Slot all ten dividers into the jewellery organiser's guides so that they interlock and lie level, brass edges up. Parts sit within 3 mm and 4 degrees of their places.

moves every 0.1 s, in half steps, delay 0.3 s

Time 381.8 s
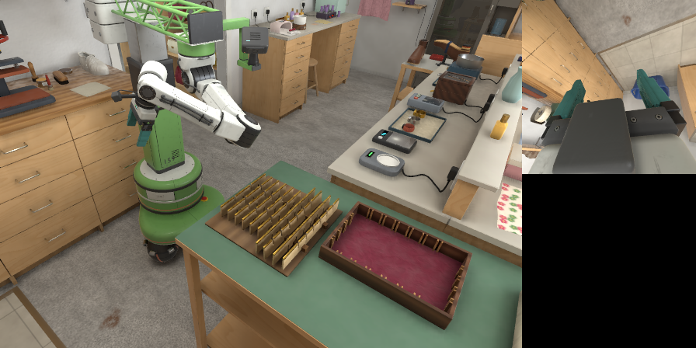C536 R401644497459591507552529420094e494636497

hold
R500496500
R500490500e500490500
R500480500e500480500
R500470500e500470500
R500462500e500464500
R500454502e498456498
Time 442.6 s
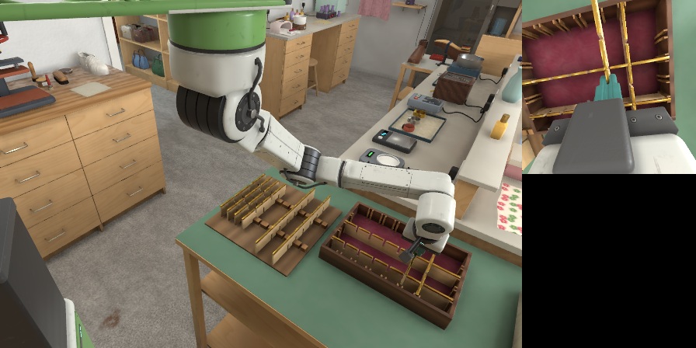C536 R621677405525590535580501439004e534622428

R500516500495500504500
R501518502495500504500
R501522502497500502500
R498526501
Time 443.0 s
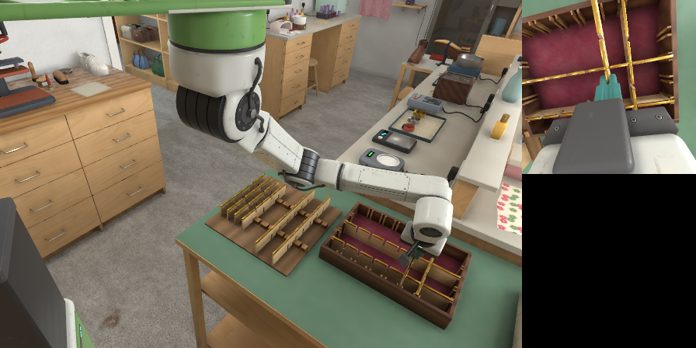C536 R620680405524591533580501439004e533622427

R498528501
R500532500e501504494
R500534500
R500534500
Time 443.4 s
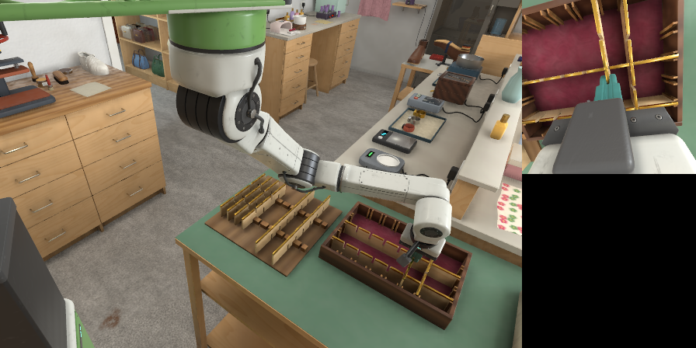C536 R620684405523592531579500439004e533624426

R500528500
R500512500
R499502498
R500500500
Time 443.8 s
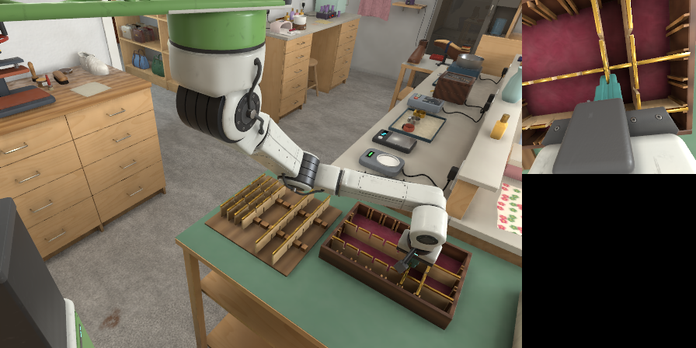C536 R621690405523592531579501439004e533625425

hold
hold
R500500500500500500514
hold
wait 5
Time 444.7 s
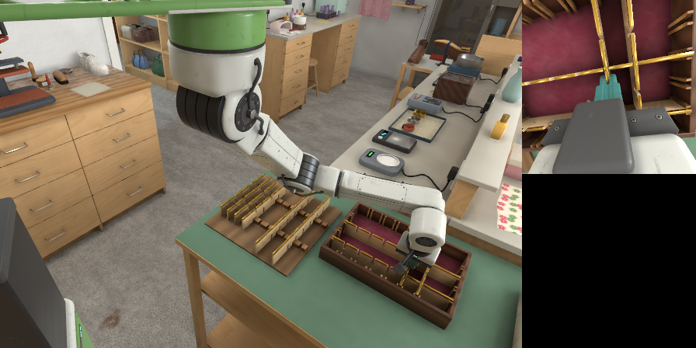C536 R621690405523592531579501439007e533625425

hold
R499478498
R500442500
R490424507e498480528
R471438518498498501500e483486534
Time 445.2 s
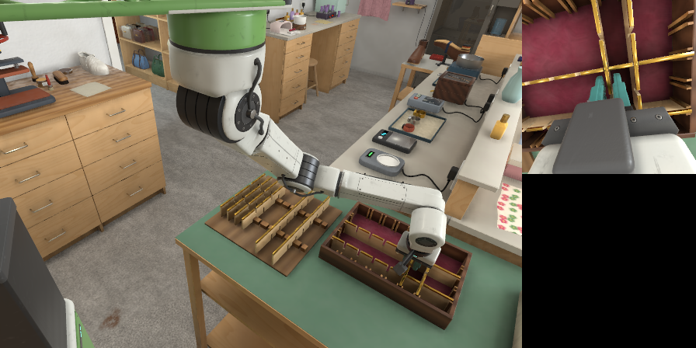C536 R620690405523592531579501439018e533625425

R449458532
R427472545500500503500
R414484552498500504500
R411494554e406508538
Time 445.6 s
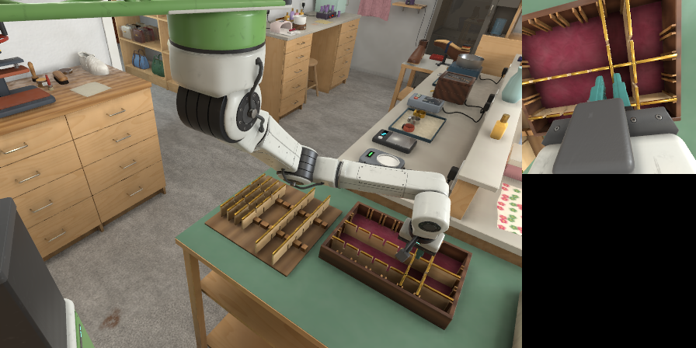C536 R617677408523592531580500440018e528622432

R409500555497500502500e402502536
R410502557e401500530
R410502557e402496524
R410500557498500504500e403490523
